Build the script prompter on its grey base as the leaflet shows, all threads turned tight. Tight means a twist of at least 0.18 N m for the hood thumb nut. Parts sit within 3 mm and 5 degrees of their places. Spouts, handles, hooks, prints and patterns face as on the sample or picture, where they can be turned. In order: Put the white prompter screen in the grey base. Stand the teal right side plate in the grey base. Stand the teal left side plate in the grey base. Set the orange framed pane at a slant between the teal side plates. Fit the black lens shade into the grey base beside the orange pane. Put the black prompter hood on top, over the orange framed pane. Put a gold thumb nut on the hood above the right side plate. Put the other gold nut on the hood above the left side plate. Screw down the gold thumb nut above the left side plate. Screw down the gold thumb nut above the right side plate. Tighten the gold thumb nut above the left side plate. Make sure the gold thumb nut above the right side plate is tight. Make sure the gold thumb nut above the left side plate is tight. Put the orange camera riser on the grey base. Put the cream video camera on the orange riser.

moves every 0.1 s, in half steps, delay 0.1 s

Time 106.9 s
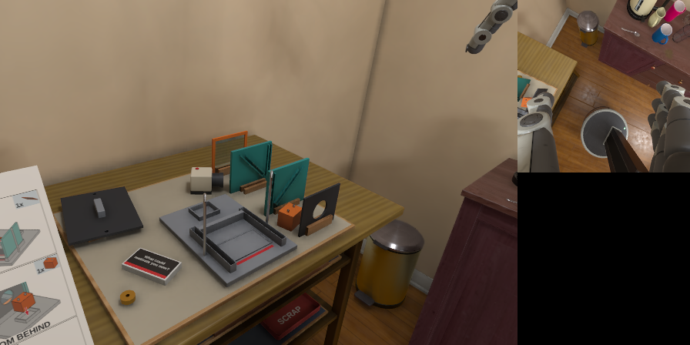C527 R613511401526591532589490456152t500408676i530590678m500590678r470590678e590421284

hold
B505500500
B518500500
B533500500
B545500499
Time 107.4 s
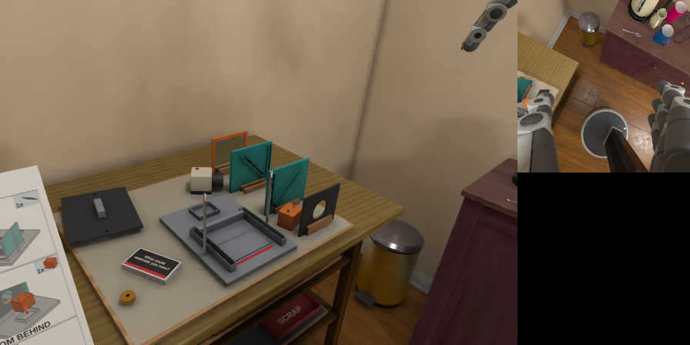C527 R611511405526591533589490456152t500408676i530590678m500590678r470590678e588421287

B550500499
B547500499
B537500499
B523500500
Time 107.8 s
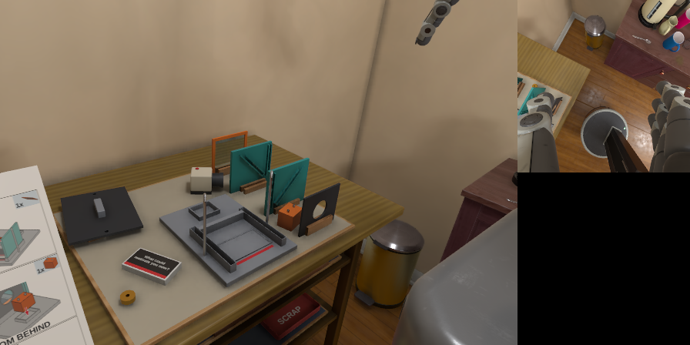C527 R597511424527591532589489456152t500408676i530590678m500590678r470590678e573421306

hold
hold
hold
hold
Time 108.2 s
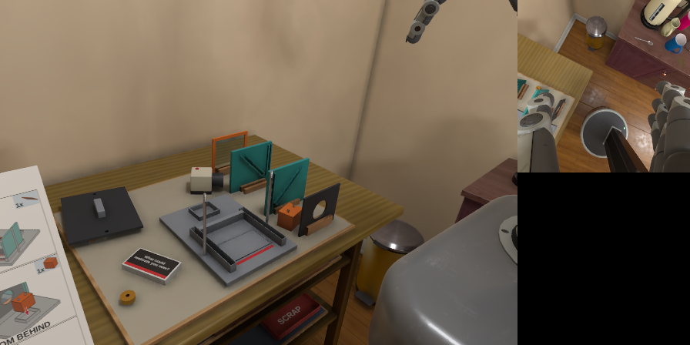C527 R596511424526591532589490456152t500408676i530590678m500590678r470590678e572421308

hold
hold
hold
R482512494499496502500t500506500i500494500m500494500r500494500
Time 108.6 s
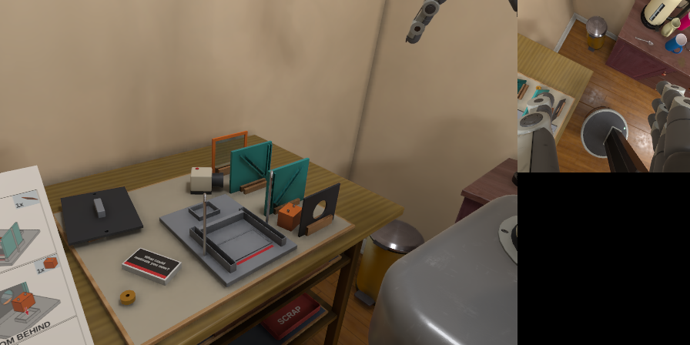C527 R596511425526591532589490456152t500408676i530590678m500590678r470590678e572421308

R460528490497488500500t500512500i500488500m500488500r500488500
R440542482496482502500t500511500i500489500m500489500r500489500
R424552478495476504500t500509499i500490499m500490499r500490499
R412560474494470505500t500507499i500489499m500489499r500489499
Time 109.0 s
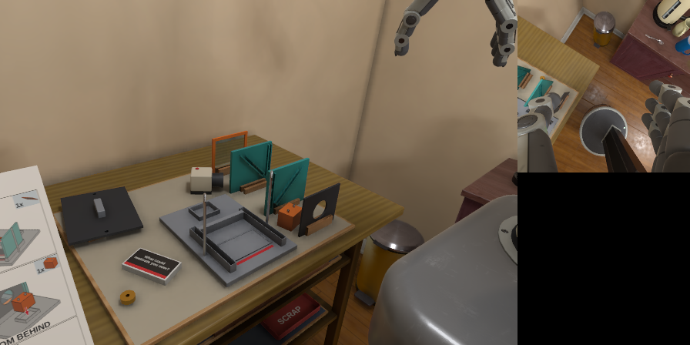C527 R583520421521592533594490468133t500420676i530576678m500576678r470576678e572421307

R408564473492464504500t500506500i500489500m500489500r500489500
R408564473489462504500t500507500i500488500m500488500r500488500
R408564473489460504500t500507500i500488500m500488500r500488500
R408564473489458504500t500508499i500488500m500488500r500488500
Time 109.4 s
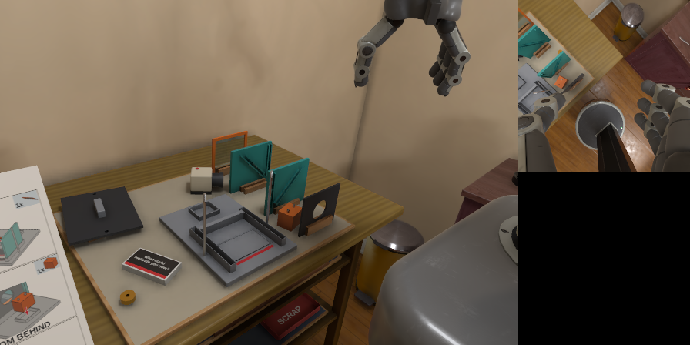C527 R562534415510595530600491497110t500428676i530561678m500561678r470561678e570421309

R408564473488456503500t500509499i500489500m500490500r500490500
R407564474488454503500t500509499i500495500m500495500r500495500
R407564474489454502500t500510500i500496500m500496500r500496500
R407564474488454499500t500511500
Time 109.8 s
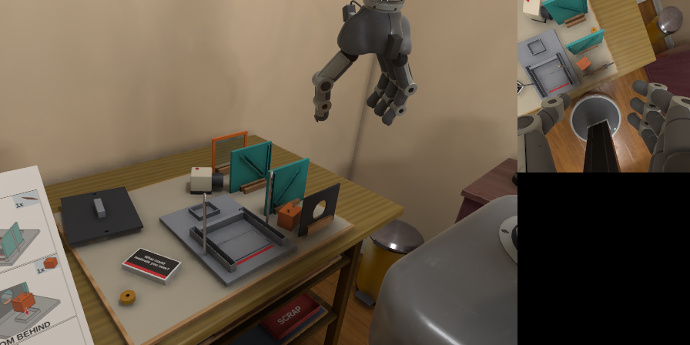C527 R544547410501597524596493528093t500437676i530552678m500553678r470553678e567421316

R407564474488454499500t500502500i500497500m500497500r500497500
R405564476488454499500t500511500i500493500m500492500r500492500
R405564476487456498500t500504500i500501500m500499500r500499500
R407564474488458496500t500511500i500496500m500496500r500496500
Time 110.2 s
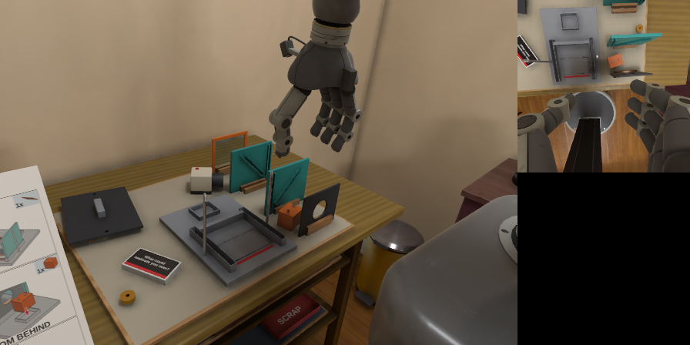C527 R520563403496599513577495563077t500447676i530548678m500547678r470547678e556426332

R407566474491458496500t500499500i500503500m500504500r500504500
R405564473492460497500t500499500
R405564473494462495500t500497500
R404564475494466495500
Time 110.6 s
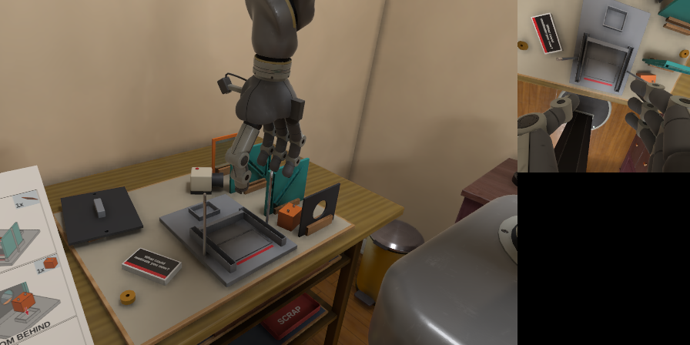C527 R499578397498600505554497584079t500448676i530550678m500550678r470550678e543434345

R404566475495470496500
R405566473497478498500
R408564473498486499500
R408564473500492500500e429558521
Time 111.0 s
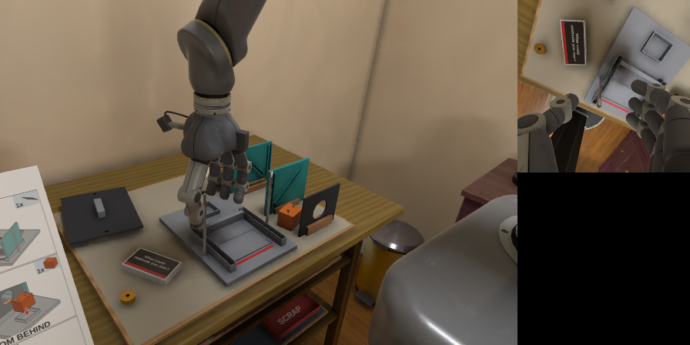C527 R478593391501600501538498592080t500448676i530550678m500551678r470551678e526446353

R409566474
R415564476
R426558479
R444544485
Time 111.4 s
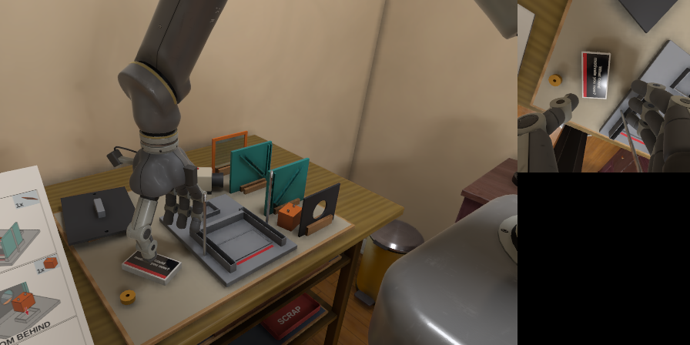C527 R459607386501600501537498593080t500447676i530550678m500551678r470551678e511459355

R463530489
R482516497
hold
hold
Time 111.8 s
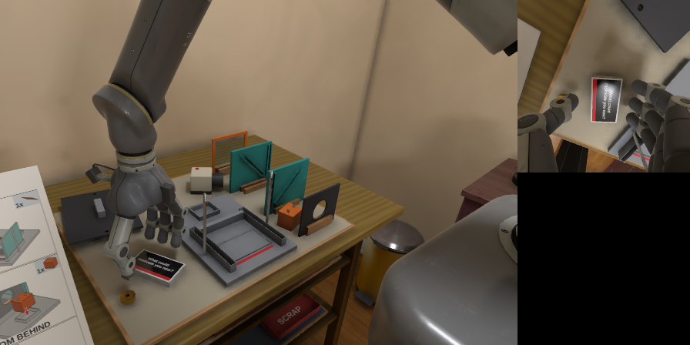C527 R454611384501600502537498593080t500447676i530550678m500551678r470551678e506464354

hold
hold
R500478500500484500500
R500454500500464500500
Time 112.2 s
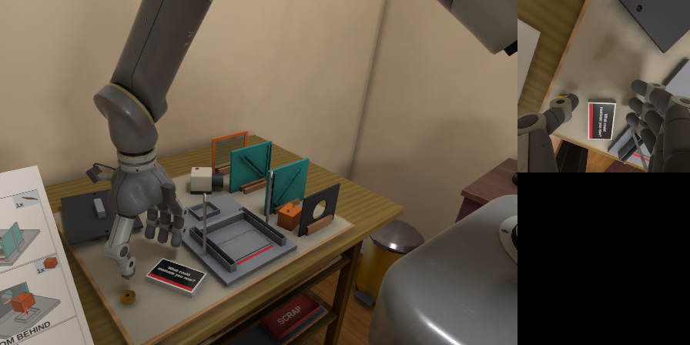C527 R454609384500600502532498595080t500447676i530550678m500551678r470551678e507462354

R503436500500442500500
R503428500498426499500
R503426500498418499500
R503428500500414500500
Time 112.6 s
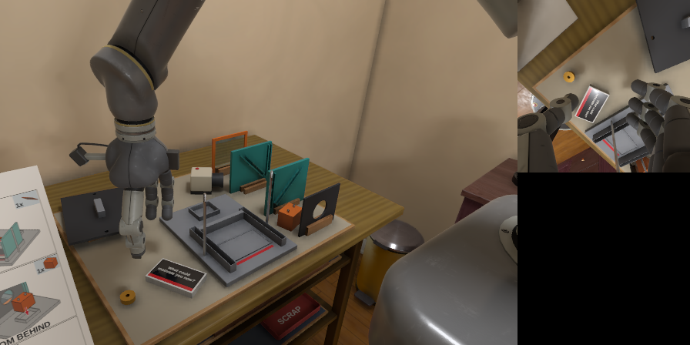C527 R455594384499600502480498598080t500447676i530550678m500551678r470551678e517453355

R504430498500412500500
R504434498498414499500e549476512
R506438499498414499500e548480513
R508440499498412499500e544480508
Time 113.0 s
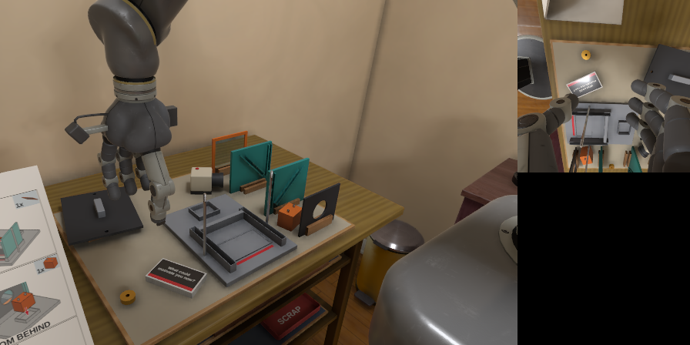C527 R455581384498600501429498570080t500447676i530550678m500551678r470551678e526448356

R511440496498412499500e542480504
R513444492500414500500e542480501
R523458490500414500500e542482501
R534480485500412497500e539488505
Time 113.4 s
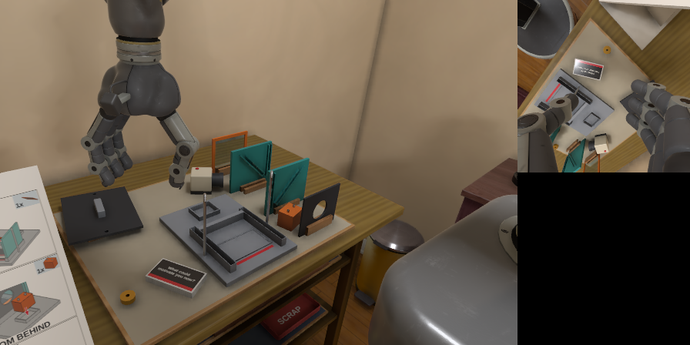C527 R459567382498600500400498502080t500447676i530550678m500551678r470551678e538442357

R532514487500412497500
R526548489498412499500
R518568493498412499500
R511576496500414500500
